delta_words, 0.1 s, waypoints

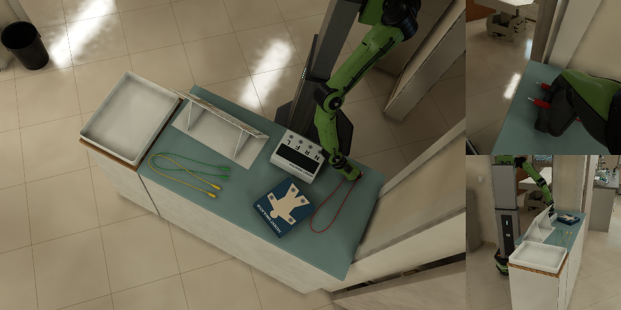R 587 1700 646, 19 95 24, 78 0 -63, 6, tips 18 32 106, 18 63 108, 6 43 75, -10 40 66. Base. Camera 2526, 3 92 39, 100 -3 0

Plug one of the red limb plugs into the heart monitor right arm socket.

R down 1 tipaway 0 close 4t499502501i501495500m500500500r500500500 B500500500
